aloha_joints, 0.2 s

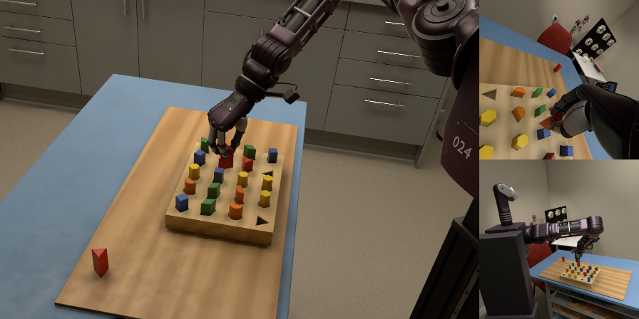R joints 52 105 -92 122 63 -16 17, 313 -385 136, 0 -1 -100, 96 27 0, 7, tips 12 28 104, 20 47 105, 5 49 105, -9 35 47, -18 35 43. Torso joints 777. Base. Camera 607 353 675, -33 -75 -58, -93 35 8
[0.905, 1.840, -1.608, 2.129, 1.097, -0.274, 0.290, 0.09, 0.012, 0.028, 0.104, 0.020, 0.047, 0.105, 0.005, 0.049, 0.105, -0.009, 0.035, 0.047, -0.018, 0.035, 0.043, 0.777, 0.000, 0.000, 0.000]

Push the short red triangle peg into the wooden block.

[0.999, 1.823, -1.714, 2.289, 0.832, -0.355, 0.481, 0.00, 0.014, 0.040, 0.100, 0.019, 0.040, 0.104, 0.005, 0.043, 0.103, -0.009, 0.035, 0.047, -0.018, 0.035, 0.043, 0.777, 0.000, 0.000, 0.000]
